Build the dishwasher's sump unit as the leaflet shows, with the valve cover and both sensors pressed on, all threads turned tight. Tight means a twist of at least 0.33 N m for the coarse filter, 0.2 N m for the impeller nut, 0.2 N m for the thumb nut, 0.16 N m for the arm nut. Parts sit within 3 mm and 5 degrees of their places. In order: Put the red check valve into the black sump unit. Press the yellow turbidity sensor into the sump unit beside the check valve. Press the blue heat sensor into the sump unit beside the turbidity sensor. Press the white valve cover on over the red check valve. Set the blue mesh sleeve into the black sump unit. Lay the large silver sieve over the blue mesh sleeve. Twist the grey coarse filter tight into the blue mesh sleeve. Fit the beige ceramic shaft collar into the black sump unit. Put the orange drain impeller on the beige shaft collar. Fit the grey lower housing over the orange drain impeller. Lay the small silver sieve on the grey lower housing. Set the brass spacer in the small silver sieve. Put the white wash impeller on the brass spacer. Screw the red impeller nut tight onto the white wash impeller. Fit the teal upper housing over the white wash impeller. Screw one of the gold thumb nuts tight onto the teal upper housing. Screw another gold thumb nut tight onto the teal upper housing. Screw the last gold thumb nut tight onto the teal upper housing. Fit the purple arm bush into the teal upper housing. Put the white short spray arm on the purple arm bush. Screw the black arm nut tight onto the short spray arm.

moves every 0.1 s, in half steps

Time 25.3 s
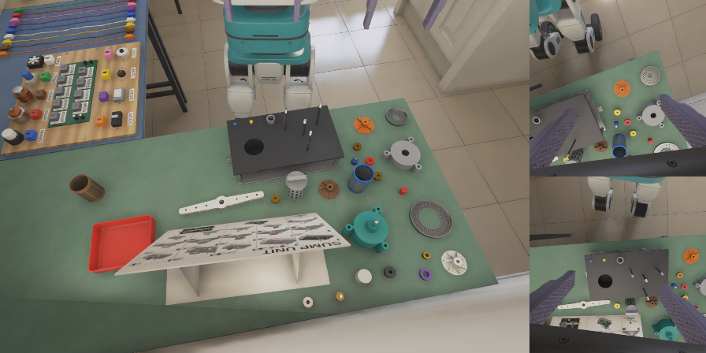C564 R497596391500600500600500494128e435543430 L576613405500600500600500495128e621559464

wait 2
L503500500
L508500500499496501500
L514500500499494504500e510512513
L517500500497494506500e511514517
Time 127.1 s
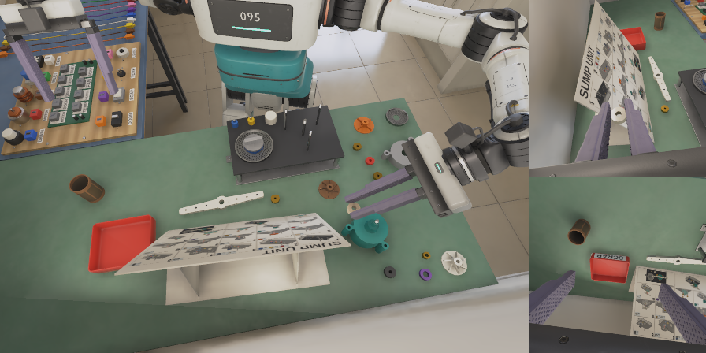C564 R398615358505588452599500512128e360591447 L537629300422562490487500599021e613600377

L471526610500564500500e493504490
L472526609501564499500
L474526610501564499500
L477526610501564501500
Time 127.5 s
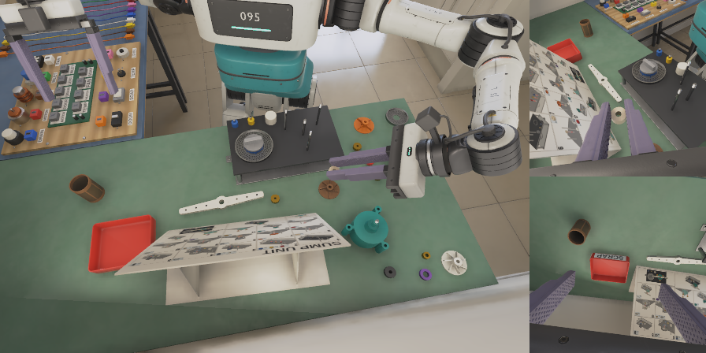C564 R398615358505588452599500511128e360591447 L531634324427562527535500594021e611601374

L479524607501562501500
L481524606501562499500e480498480
L481524606501562499500
L484522603500562500500
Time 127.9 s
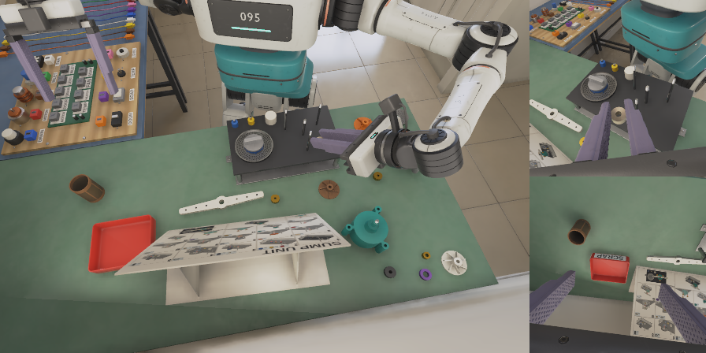C564 R398615358505588452599500511128e360591447 L527640347447562557573500568021e608602370

L485524602500562500500
L485526599500562500500
L487530592503558500500e465500470
L489532581503550500500
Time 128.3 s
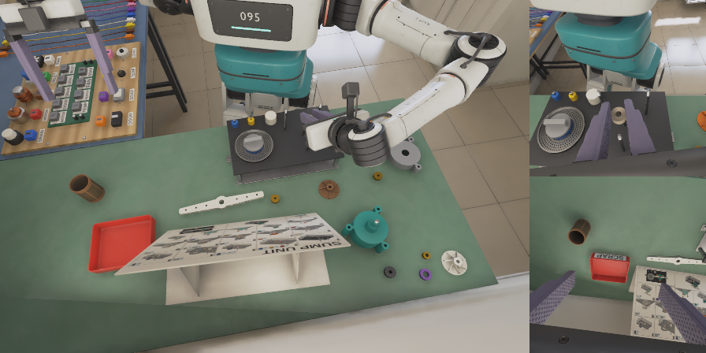C564 R398615358505588452599500512128e360591447 L524646368478562575596500529021e600603363

L494536554500534500500
L497534528500518500500
L497520511500506500500
hold
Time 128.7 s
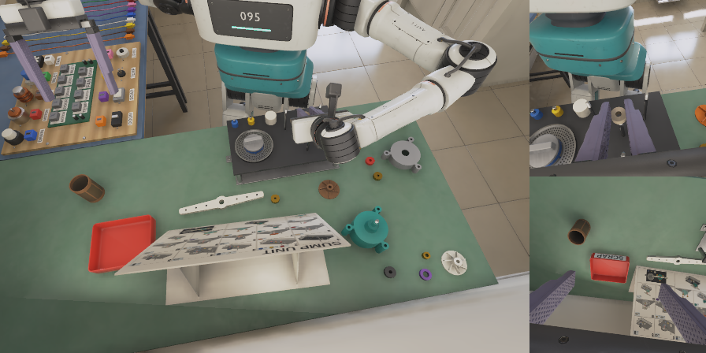C564 R398615358505588452599500512128e360591447 L524651374488562578599500516021e596605360

L500500500
hold
hold
L501502499
L501506499
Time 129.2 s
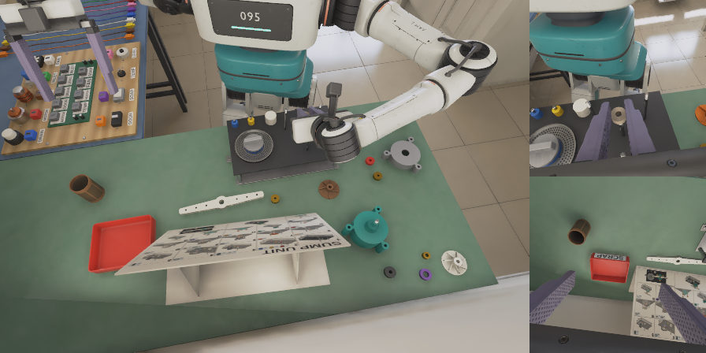C564 R398615358505588452599500512128e360591447 L524651374487562577599500516021e597605360

L500510500
L500512500
L500512500
L500512500
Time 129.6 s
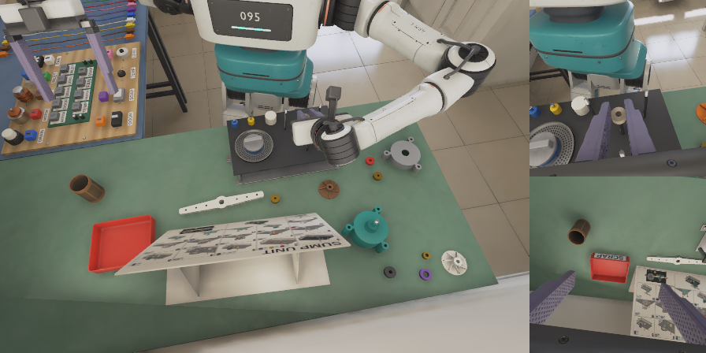C564 R398615358505588452599500512128e360591447 L524654374487562577599500517021e597606360

L500512500
L500510500
L500510500
L500510500
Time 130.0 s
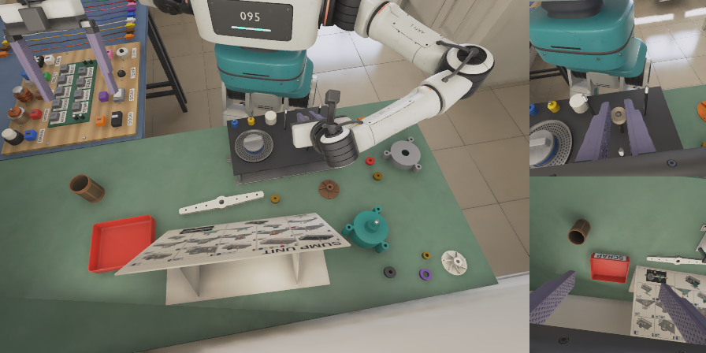C564 R398615358505588452599500512128e360591447 L524656374487562577599500517021e597607360

L500508497
L500504497
L501502499
hold
L501504501
hold
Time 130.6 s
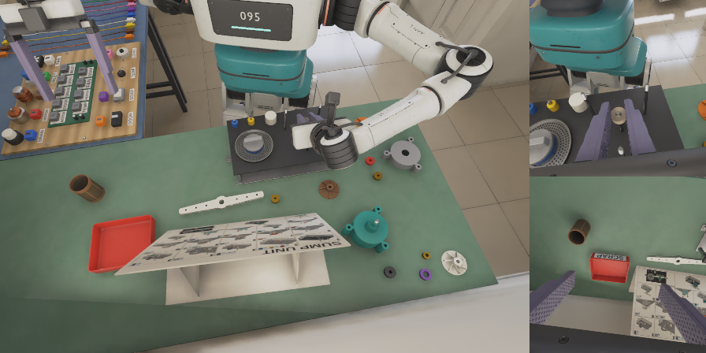C564 R398615358505588452599500512128e360591447 L524657374487562577599500517021e597607360

L500504503
hold
L499506501
L499502499
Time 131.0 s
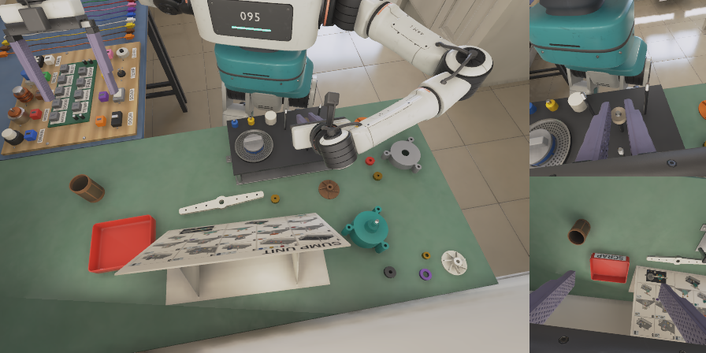C564 R398615358505588452599500512128e360591447 L524658374487562577599500517021e597608360

L500502497
L501502499
hold
hold
L500512500
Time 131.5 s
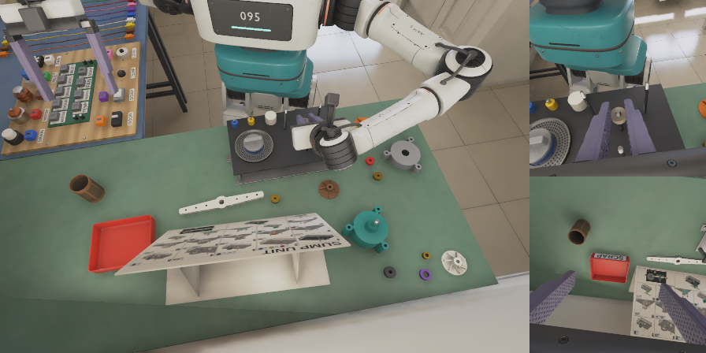C564 R398615358505588452599500511128e360591447 L524658374487562577599500517021e597608360

L500524500e499506499
L500534500e499508499
L500540500e499510499
L500542500
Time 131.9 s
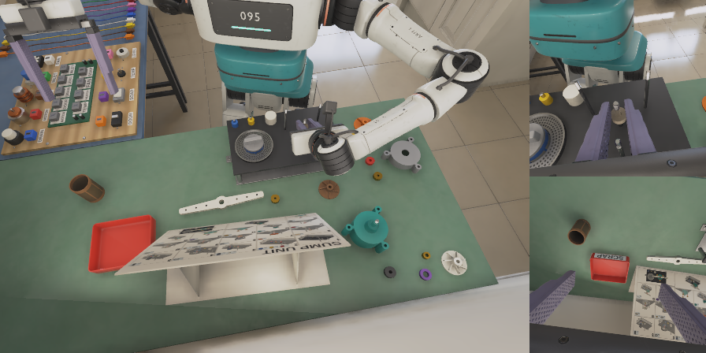C564 R398615358505588452599500511128e360591447 L524665374487562577599500517021e596610359

L500536500
L500528500
L500520500
L500510500
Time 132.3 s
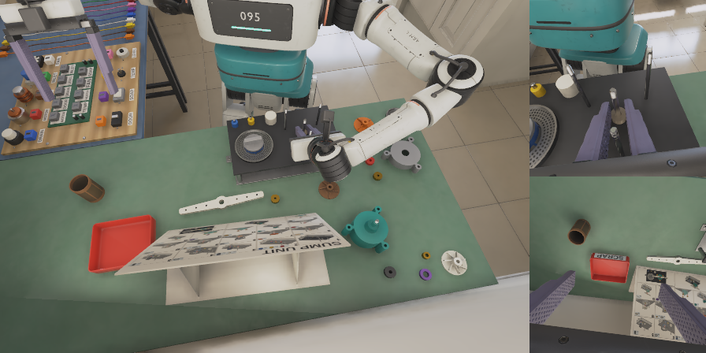C564 R398615358505588452599500512128e360591447 L524671374487562577599500517021e595613359

hold
hold
L500500500
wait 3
L500500500500500500513
hold
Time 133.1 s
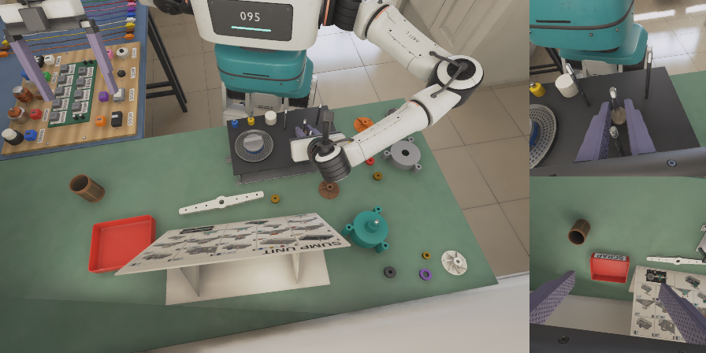C564 R398615358505588452599500512128e360591447 L524672374487562577599500517023e595613359

hold
hold
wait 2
L500480500
L500454500
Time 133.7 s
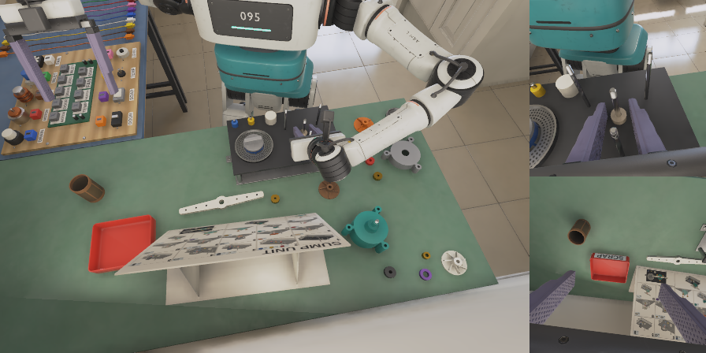C564 R398615358505588452599500512128e360591447 L524670374487562577599500516034e596612359

L500430500499498501500
L504414501499496501500
L520410509496492499500e532460527
L538420516490484496500e559460551
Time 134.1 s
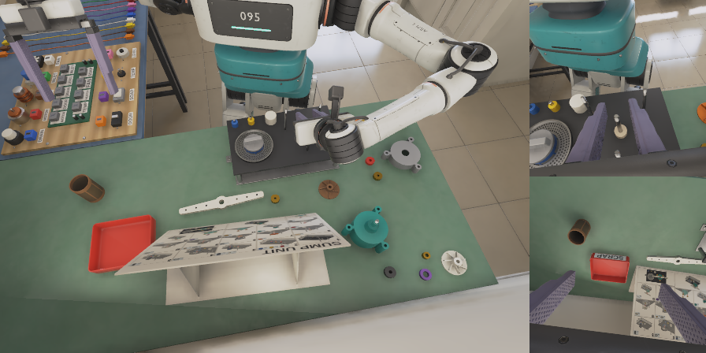C564 R398615358505588452599500512128e360591447 L526653374485564575598500520034e600605363

L561450525483474494500e584476583
L580484530479466493500
L587510535477462491500
L590522535477460489503
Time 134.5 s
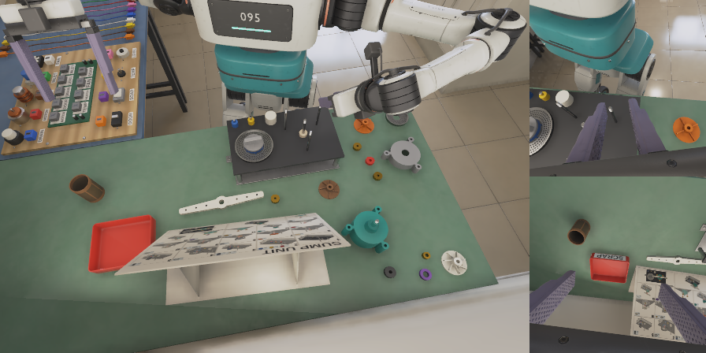C564 R398615358505588452599500512128e360591447 L542647381471576559590500543034e620605386

L590526535477462486500
L592528533478462483500
L593532532480462480500
L592538530483464480500
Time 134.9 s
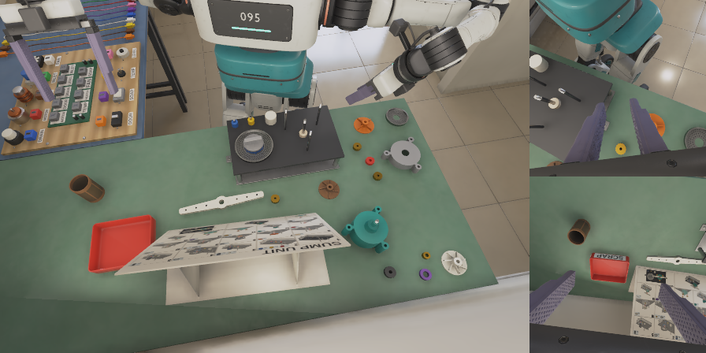C564 R398615358506588452599500512128e360591447 L561653388466587535573501568037e630616419

L580558527486470483500e489532631
L565576523490476484500e483502623
L544584516494484489500e482472588
L524582507496492493500e487470549
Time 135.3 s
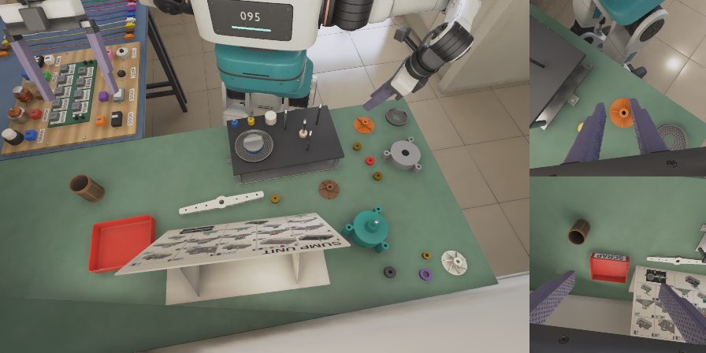C564 R398615358505588452599500512128e360591447 L575668393470593522559500581037e628618445

L510566501e494482523
L503546500e497494503
L500524500
hold
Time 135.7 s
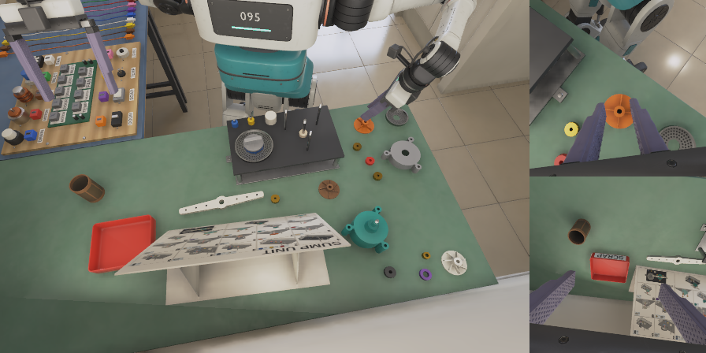C564 R398615358505588452599500512128e360591447 L576679393471593520558500581037e627616448

hold
hold
L500520500
L500542500
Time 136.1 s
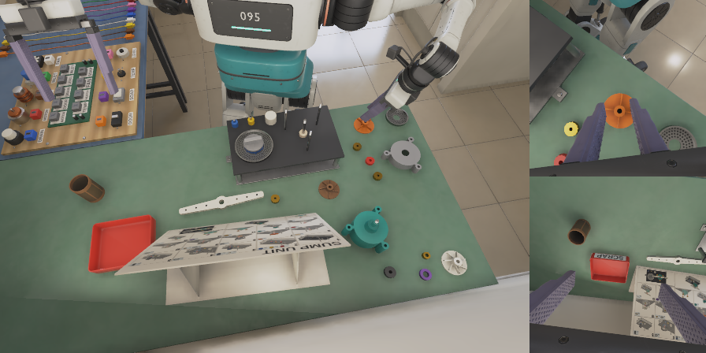C564 R398615358505588452599500512128e360591447 L576681393471594520558501581037e627615448

L501546499
L501540499e501502496
L500524500
hold
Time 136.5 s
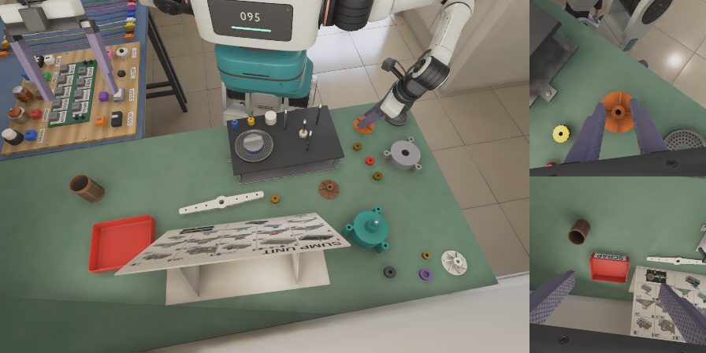C564 R398615358505588452599500512128e360591447 L576689393471593520558500581037e627615447

hold
L500500500501500499463
hold
L500500500500500500500
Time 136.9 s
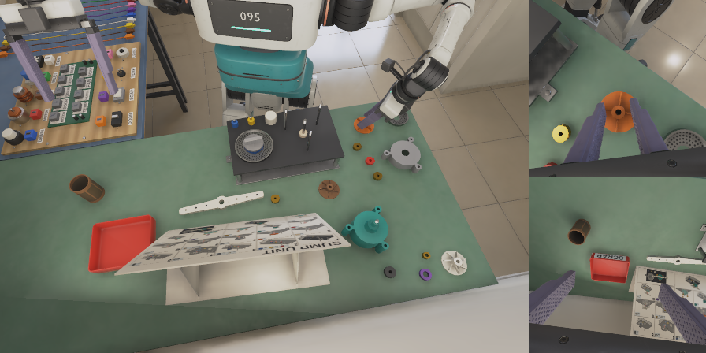C564 R398615358505588452599500511128e360591447 L576689393472594521558500581037e627615446

hold
hold
hold
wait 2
L490482493500498500500
